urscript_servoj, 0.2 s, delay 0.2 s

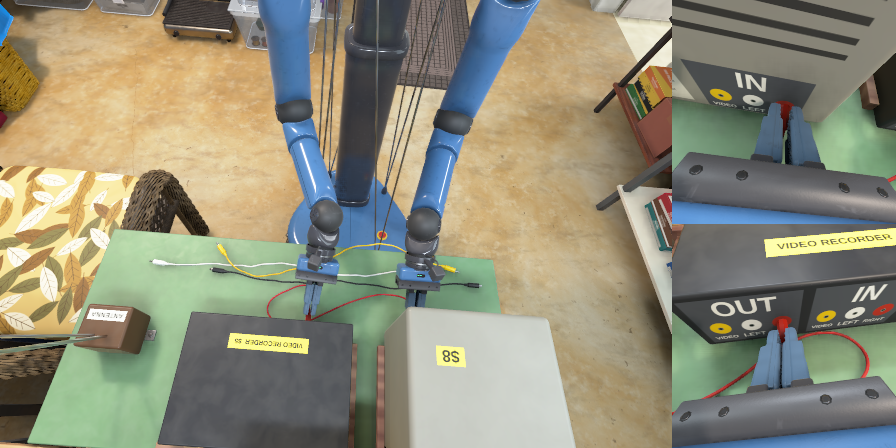R joints -19 -4 96 147 45 31, 570 -139 52, 82 -13 -56, -6 -99 14, 6. L joints -18 -3 96 -21 -41 -155, 578 108 53, 82 -2 -58, -2 -100 0, 11. Torso joints 700. Base. Camera 769 -112 872, -46 3 -89, -3 100 5
servoj([-0.3236, -0.0725, 1.6809, 2.5715, 0.7802, 0.5408]) # right
rq_move(239) # right
servoj([-0.3119, -0.0523, 1.6724, -0.3604, -0.7212, -2.6980]) # left
rq_move(226) # left
set_torso([0.700])
set_base([0.000, 0.000, 0.0000])

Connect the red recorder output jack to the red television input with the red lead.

servoj([-0.3022, -0.0146, 1.6023, 2.5690, 0.7381, 0.5428]) # right
rq_move(255) # right
servoj([-0.2935, 0.0038, 1.5886, -0.3650, -0.6650, -2.6958]) # left
rq_move(255) # left
set_base([0.000, 0.000, -0.0002])
